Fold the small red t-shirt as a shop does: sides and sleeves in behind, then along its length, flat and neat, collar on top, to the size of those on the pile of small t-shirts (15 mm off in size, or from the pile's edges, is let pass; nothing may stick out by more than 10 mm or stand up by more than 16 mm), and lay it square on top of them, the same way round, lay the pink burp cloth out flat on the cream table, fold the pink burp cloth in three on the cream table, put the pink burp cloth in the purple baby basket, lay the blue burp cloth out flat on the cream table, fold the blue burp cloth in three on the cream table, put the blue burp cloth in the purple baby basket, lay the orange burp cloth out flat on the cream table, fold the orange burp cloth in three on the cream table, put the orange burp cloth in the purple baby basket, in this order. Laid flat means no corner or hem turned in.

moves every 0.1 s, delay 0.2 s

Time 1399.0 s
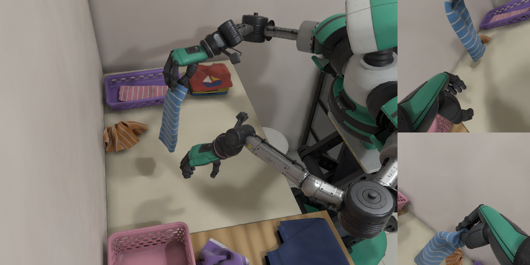C544 R483669473456588483418453468000t514537624i526547625m504549625r487547622l472549609e551672564 L504717433500600500595500468049t515485624i521421625m504421625r487420622l473418609e589667366

hold
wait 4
R499498509
R497497518500501501500
R496496523500502501500
R495496524500502501500
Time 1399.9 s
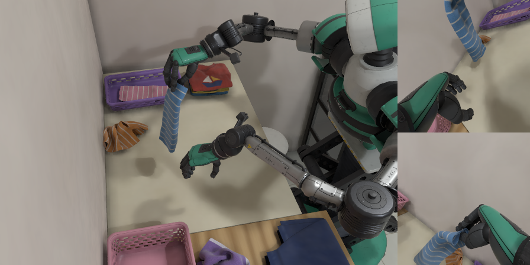C544 R483669474457588483418453468000t514537624i526547625m504549625r487547622l472549609e551672565 L504717433500600500595500468049t515485624i521421625m504421625r487420622l473418609e589667366

R494496524
R494497523499501501500
R493496524499502501500
R493496525500502501500
R492497526500502501500
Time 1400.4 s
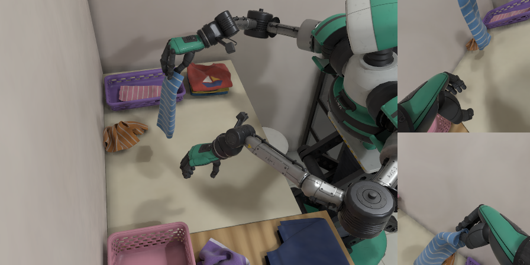C544 R480667486454587484418452470000t514537624i526547625m504549625r487547622l472549609e556672573 L504717433500600500595500468049t515485624i521421625m504421625r487420622l473418609e589667366

R491497527500502501500e512496514
R491497528500502501500e512495514
R491497528500502501500
R489498529500502501500
R488497530499502502500
